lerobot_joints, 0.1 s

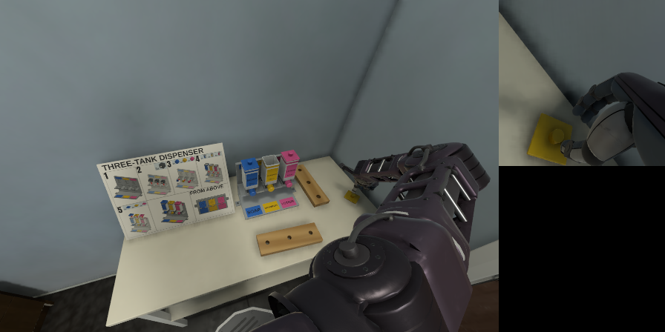R joints 43 89 -100 67 57 -34 109, 220 -697 68, 0 0 -100, -7 -100 0, 29, tips 13 18 104, 20 60 106, 5 60 105, -8 34 56, -18 33 50. Torso joints 735. Base. Head -36 45. Camera 116 -52 679, 57 -41 -71, -59 -81 0
{"j1.pos": 43.1, "j2.pos": 89.4, "j3.pos": -99.8, "j4.pos": 66.8, "j5.pos": 57.4, "j6.pos": -34.4, "j7.pos": 109.4, "grip.pos": 36, "thumb_x.pos": 13.0, "thumb_y.pos": 18.4, "thumb_z.pos": 104.3, "index_x.pos": 19.8, "index_y.pos": 60.5, "index_z.pos": 105.6, "middle_x.pos": 5.2, "middle_y.pos": 60.3, "middle_z.pos": 105.2, "ring_x.pos": -8.2, "ring_y.pos": 33.8, "ring_z.pos": 55.6, "little_x.pos": -17.9, "little_y.pos": 32.9, "little_z.pos": 50.4, "t1.pos": 735.4, "forward.pos": 0.0, "left.pos": 0.0, "turn_left.pos": 0.0, "pan.pos": -36.0, "tilt.pos": 45.2}

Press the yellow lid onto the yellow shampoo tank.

{"j1.pos": 43.0, "j2.pos": 89.1, "j3.pos": -99.8, "j4.pos": 66.5, "j5.pos": 57.1, "j6.pos": -34.3, "j7.pos": 109.8, "grip.pos": 36, "thumb_x.pos": 12.8, "thumb_y.pos": 18.8, "thumb_z.pos": 104.9, "index_x.pos": 19.8, "index_y.pos": 60.4, "index_z.pos": 105.7, "middle_x.pos": 5.2, "middle_y.pos": 60.3, "middle_z.pos": 105.2, "ring_x.pos": -8.3, "ring_y.pos": 33.9, "ring_z.pos": 55.1, "little_x.pos": -17.5, "little_y.pos": 33.1, "little_z.pos": 49.8, "t1.pos": 735.4, "forward.pos": 0.0, "left.pos": 0.0, "turn_left.pos": 0.0, "pan.pos": -36.0, "tilt.pos": 45.2}
